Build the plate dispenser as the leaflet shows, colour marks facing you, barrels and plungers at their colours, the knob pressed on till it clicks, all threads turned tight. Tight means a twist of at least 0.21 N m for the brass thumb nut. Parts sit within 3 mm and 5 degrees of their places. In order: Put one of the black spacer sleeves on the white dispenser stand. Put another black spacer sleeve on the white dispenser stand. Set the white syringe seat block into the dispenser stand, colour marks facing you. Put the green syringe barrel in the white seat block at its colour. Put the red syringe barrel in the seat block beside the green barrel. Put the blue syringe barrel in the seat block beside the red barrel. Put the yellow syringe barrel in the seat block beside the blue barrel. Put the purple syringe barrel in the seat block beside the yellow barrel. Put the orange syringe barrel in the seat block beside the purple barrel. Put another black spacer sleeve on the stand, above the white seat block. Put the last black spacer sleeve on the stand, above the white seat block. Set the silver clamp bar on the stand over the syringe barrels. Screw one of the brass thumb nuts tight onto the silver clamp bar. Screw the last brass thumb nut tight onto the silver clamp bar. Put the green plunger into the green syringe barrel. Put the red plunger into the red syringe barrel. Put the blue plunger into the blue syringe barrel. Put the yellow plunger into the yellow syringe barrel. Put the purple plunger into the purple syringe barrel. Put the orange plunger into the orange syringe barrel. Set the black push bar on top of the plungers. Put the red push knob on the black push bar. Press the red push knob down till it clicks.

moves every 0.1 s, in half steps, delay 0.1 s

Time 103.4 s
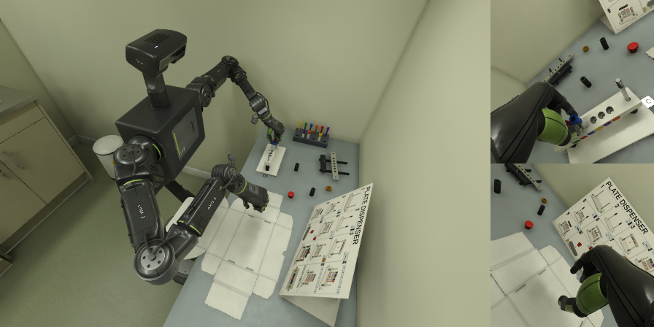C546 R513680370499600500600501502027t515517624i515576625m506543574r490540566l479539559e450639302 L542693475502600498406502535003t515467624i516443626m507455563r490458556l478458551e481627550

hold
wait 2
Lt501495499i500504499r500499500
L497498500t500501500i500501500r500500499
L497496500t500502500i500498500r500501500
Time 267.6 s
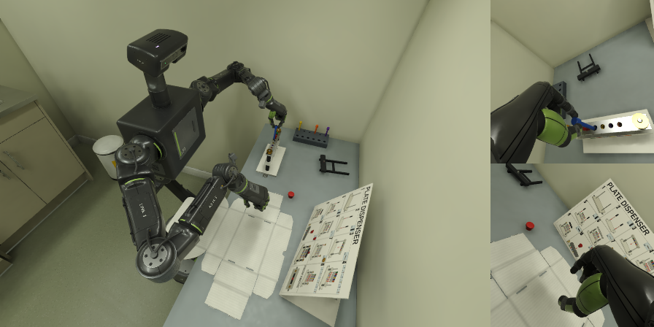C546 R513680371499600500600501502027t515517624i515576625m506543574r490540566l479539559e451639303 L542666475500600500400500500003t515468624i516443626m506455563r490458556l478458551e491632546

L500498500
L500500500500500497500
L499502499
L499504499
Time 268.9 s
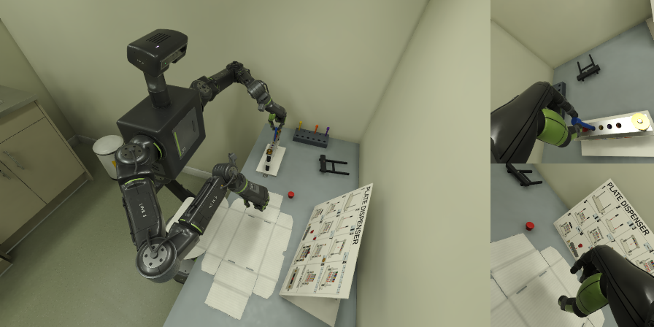C546 R513680371499600500600501502027t515517624i515576625m506543574r490540566l479539559e451639303 L542670475503600499400503500003t515468624i516443626m506455563r490458556l478458551e490632547

L499506499
hold
hold
hold
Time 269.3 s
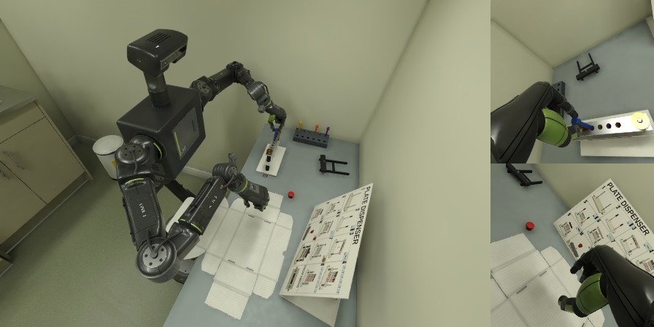C546 R513680371499600500600501502027t515517624i515576625m506543574r490540566l479539559e451639303 L543671474503600499400503500003t515468624i516443626m506455563r490458556l478458551e489633547

L497512500
L497526500
L497540500
L497546500
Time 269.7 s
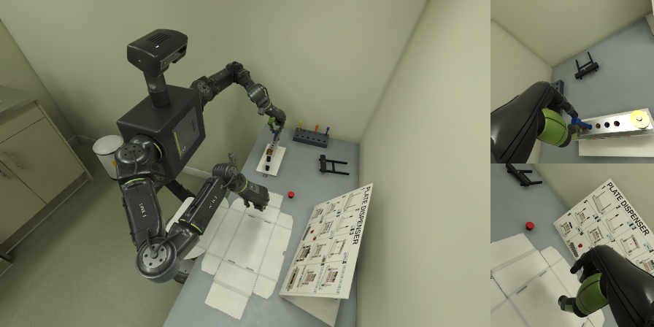C546 R513680371499600500600501502027t515517624i515576625m506543574r490540566l479539559e451639303 L542676475502600499400502500003t515468624i516443626m506455563r490458556l478458551e489633547

L499536499
L499522499
L499514499
L497510500
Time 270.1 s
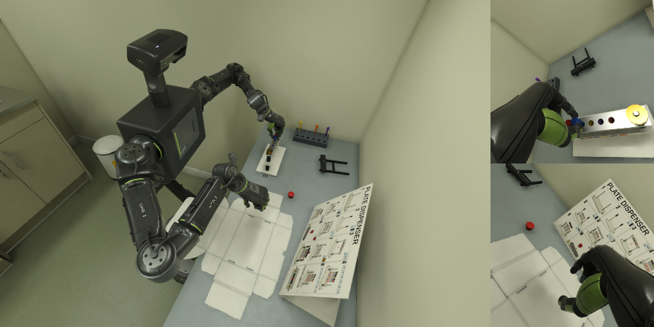C546 R513680371499600500600501502027t515517624i515576625m506543574r490540566l479539559e451639303 L543683474502600499400502500003t515468624i516443626m506455563r490458556l478458551e489634547

L497506500
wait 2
L499502501t502493498i501508497
L497500500t500498499i500503499
L497500500t500501500i500499500
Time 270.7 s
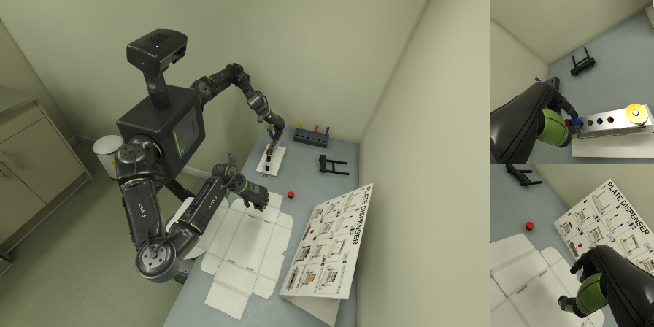C546 R513680371499600500600501502027t515517624i515576625m506543574r490540566l479539559e451639303 L543683474503600499400503500004t515469624i516443626m506455563r490458556l478458551e488635547

L497496500t500503500i500496500
L497482500t500504500i500494500
L499468501t500508500i499488499m500500502r500500503l501502503
L505466507500492500500t500504501i499491500m500501507r500501504l500501503
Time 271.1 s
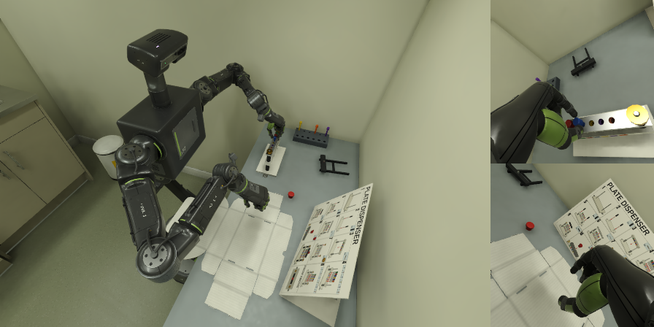C546 R513680371499600500600501502027t515517624i515576625m506543574r490540566l479539559e451639303 L543680475502600499400502500012t515473624i516437626m506455563r490458556l478458552e488634547

L513472512500484500500t500501501i499495500m500501505r500502507l501502505
L530486527500476500500t500498500m500503505r500500504l500501502
L546496544500470500500m500501504r500500504l500500502
L554502551500466500500i500501500r500500502l500500502
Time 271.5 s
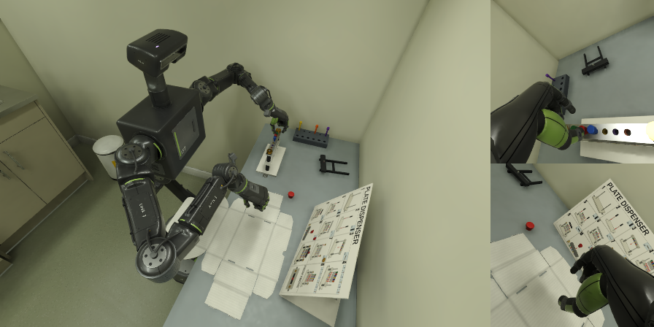C546 R513680371499600500600501502027t515517624i515576625m506543574r490540566l479539559e451639303 L549677481502600500402502483014t515474624i515432626m506458570r490459562l478460556e490634546

L555504552500464500500m500500502r500500502
L555506552500464500500m500499502r500500502
L555506552500464500500r500500502l501500501
L554506554500464500500
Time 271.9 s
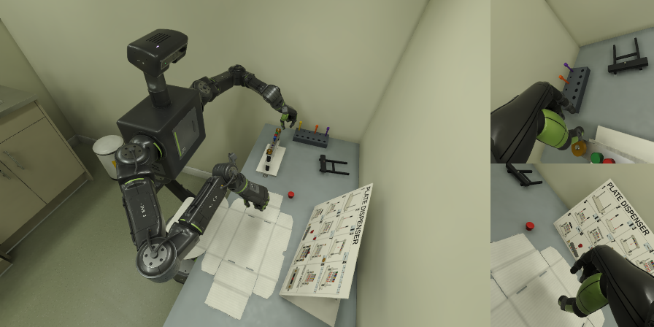C546 R513680371499600500600501502027t515517624i515576625m506543574r490540566l479539559e451639303 L564679494501600499412501453014t515474624i515432626m506457573r490459565l478460558e493637544

L551506554501466499500m500499502r500501501l500500501
L550508556501466499500
L547508558500464500500l500501501
L543510560500464500500e520508483
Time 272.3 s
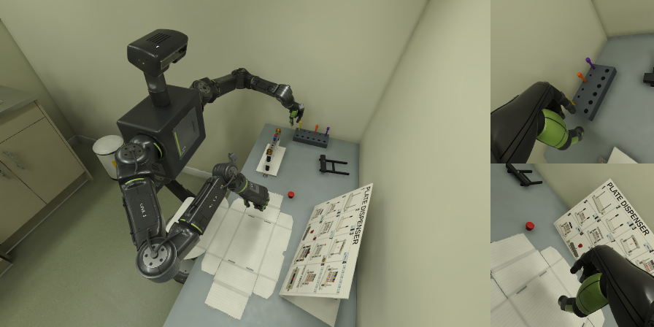C546 R513680371499600500600501502027t515517624i515576625m506543574r490540566l479539559e451639303 L574681506500600499425500434014t515474624i515432626m506456574r490460566l478460559e497640541

L541510562501464499500e522508482
L539512565501464499500e523508480
L534518563500466500500
L531526561500466500500
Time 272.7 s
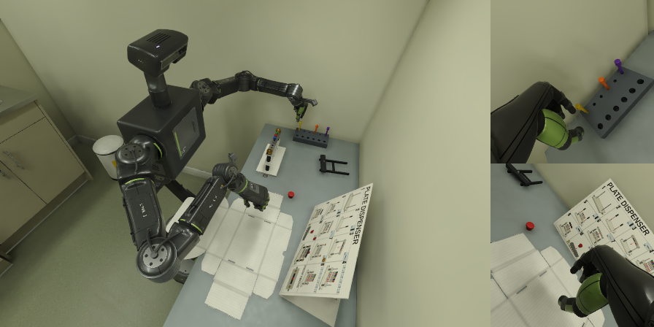C546 R513680371499600500600501502027t515517624i515576625m506543574r490540566l479539559e451639303 L584686522500600499448499414014t515474624i515432626m506456575r490460566l478461559e501642537

L525532553500466500500
L519532539501474499500
L508526524501482499500
L501512511501490499500
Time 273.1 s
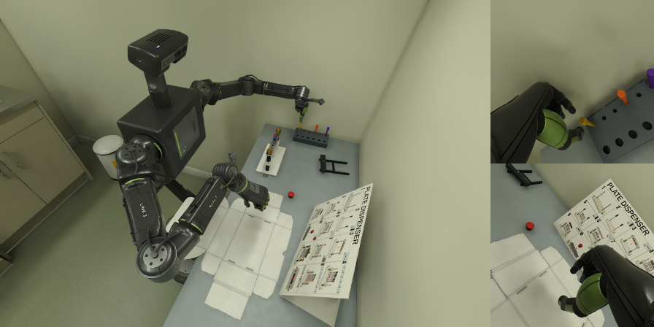C546 R514680371499600500600501502027t515517624i515576625m506543574r490540566l479539559e451639303 L587692530500600499464499407014t515474624i515432626m506456575r490460566l478461559e505645533

hold
hold
hold
L499506499
L499516499
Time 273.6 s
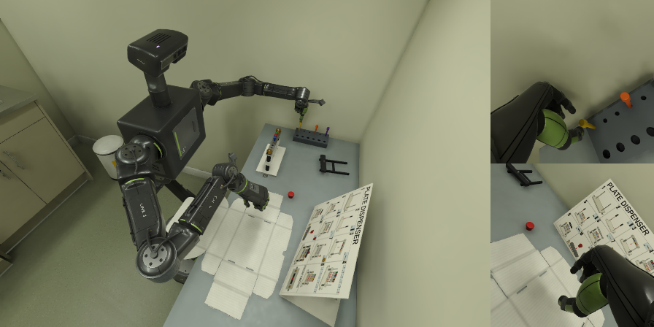C546 R513680371499600500600501502027t515517624i515576625m506543574r490540566l479539559e451639303 L587694530500600499465499406014t515474624i515432626m506456575r490460566l478461559e505646533

L497524497
L497524497t500496500i500506500
L499518499
L499508499i500506500
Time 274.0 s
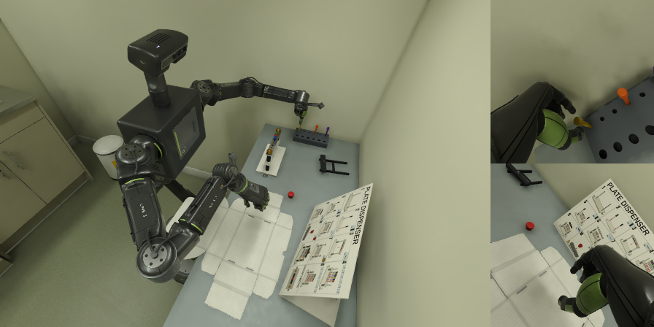C546 R513680371499600500600501502027t515517624i515576625m506543574r490540566l479539559e451639303 L588699530500600499465499406009t515471624i515436626m506456575r490460566l478461559e505648532

L496502499t500497500i501506500
Lt500497500i501506500
Lt500497500i501506500
Lt499500500i500503499
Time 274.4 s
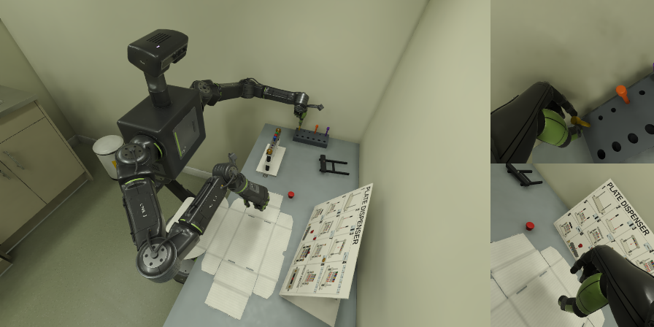C546 R513680371499600500600501502027t515517624i515576625m506543574r490540566l479539559e451639303 L587700530500600499465499406005t516469624i516441626m506456575r490460566l478461559e505648532

Lt500496499i501506498m500500499r500500499
L499494499t500491497i501509496m500500497r500500497l501500497
L499480499t501489497i501509497
L499464499t501489497i501510497m500500497r500500497
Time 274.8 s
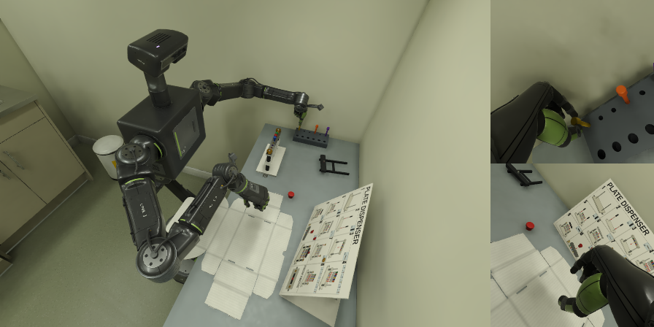C546 R513680371499600500600501502027t515517624i515576625m506543574r490540566l479539559e451639303 L587699530500600499465499406004t515469624i516443625m506456573r490460564l479461558e505648532

L494450495500504500500m500500497r500500497l501499497
L488442486500510500500m500500497
L473438467500518500500m500500497r500500497
L456438447500528500500m500500497r500499497l500500498
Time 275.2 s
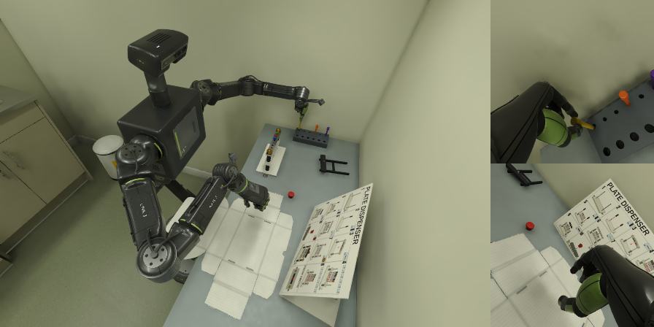C546 R513680371499600500600501502027t515517624i515576625m506543574r490540566l479539559e451639303 L585687526500600499458500409003t515468624i516443626m507456569r490460561l479460554e503644535

L446440435500534500500
L440442429499536501500m500500497r500499497l500500498
L438444425499538501500
L439444424500538500500
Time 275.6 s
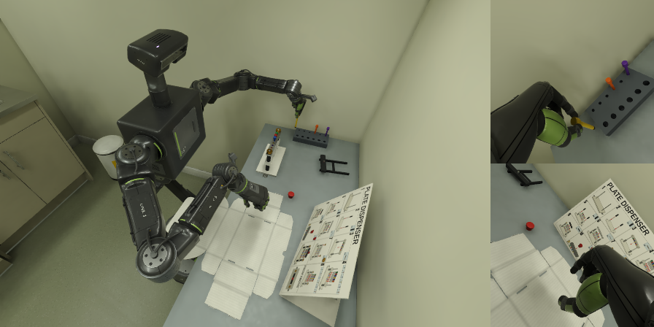C546 R513680371499600500600501502027t515517624i515576625m506543574r490540566l479539559e451639303 L573674511501600499435500424003t515468624i516443626m507456566r490459558l479460552e497639541

L439442424500538500500m500500497r500499499l500499499e492478509
L438440425499536501500
L438442425500536503500
L439442424499538501500t502489497m500499499r499499499l500499499
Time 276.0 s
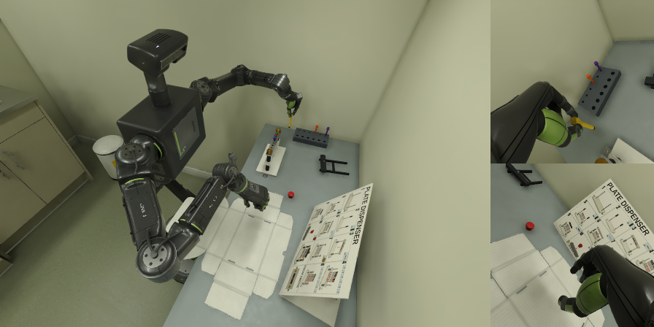C546 R513680371499600500600501502027t515517624i515576625m506543574r490540566l479539559e451639303 L560662495501600500417501445003t515468624i516443626m507456563r490458557l478459551e497635542

L438442422499538501500
L439444424499538501500e526490483
L444454428499534501500e526478483
L449468435499530501500e523476483
